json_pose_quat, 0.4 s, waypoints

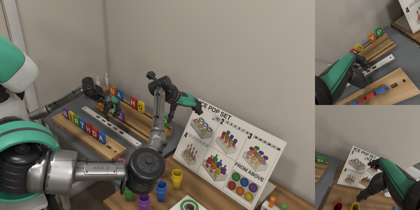R 621 -52 310, 13 11 -99, 99 -4 12, 96, tips 15 -12 123, 21 106 124, 4 106 125, -13 107 122, -28 104 102. L 464 268 159, -3 1 -100, -96 -27 3, 25, tips 15 -27 124, 24 -67 125, 6 -67 125, -10 -40 66, -22 -39 59. Base. Camera -9 -835 993, 46 70 -54, 84 -53 2
{"right": {"position": [0.621, -0.052, 0.310], "rotation": [0.005, 0.718, 0.691, 0.084], "gripper": 0.096, "thumb": [0.015, -0.012, 0.123], "index": [0.021, 0.106, 0.124], "middle": [0.004, 0.106, 0.125], "ring": [-0.013, 0.107, 0.122], "little": [-0.028, 0.104, 0.102]}, "left": {"position": [0.464, 0.268, 0.159], "rotation": [0.006, 0.797, -0.604, -0.015], "gripper": 0.025, "thumb": [0.015, -0.027, 0.124], "index": [0.024, -0.067, 0.125], "middle": [0.006, -0.067, 0.125], "ring": [-0.010, -0.040, 0.066], "little": [-0.022, -0.039, 0.059]}, "base": [0.000, 0.000, 0.000]}

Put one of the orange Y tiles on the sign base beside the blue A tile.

{"right": {"position": [0.622, -0.052, 0.310], "rotation": [0.004, 0.718, 0.691, 0.084]}, "left": {"position": [0.615, 0.259, 0.158], "rotation": [0.005, 0.790, -0.613, -0.006], "gripper": 0.024, "middle": [0.006, -0.066, 0.125], "little": [-0.021, -0.039, 0.059]}}
